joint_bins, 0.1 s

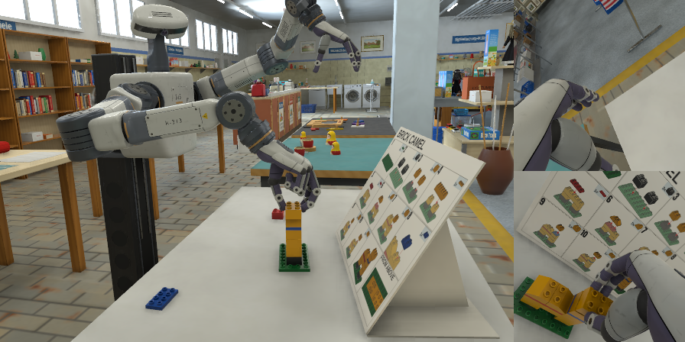R joints 58 76 -50 88 83 -61 -1, 576 -490 134, 0 0 -100, 98 17 0, 25, tips 14 27 124, 23 68 125, 6 68 125, -10 43 56, -22 42 51. L joints 112 8 -73 66 70 -97 54, 629 -11 409, 0 0 -100, -100 0 0, 96, tips 15 12 123, 21 -106 124, 4 -106 125, -13 -107 122, -28 -104 102. Torso joints 587. Base. Camera 715 -1287 383, -25 94 -22, 97 25 -4

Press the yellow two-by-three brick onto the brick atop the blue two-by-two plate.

127 128 128 127 128 130 127 28 128 128 128 128 128 128 128 128 128 128 128 128 128 128 128 128 128 128 127 128 128 128 255 128 128 128 128 128 128 128 128 128 128 128 128 128 128 128 128 128 128 128
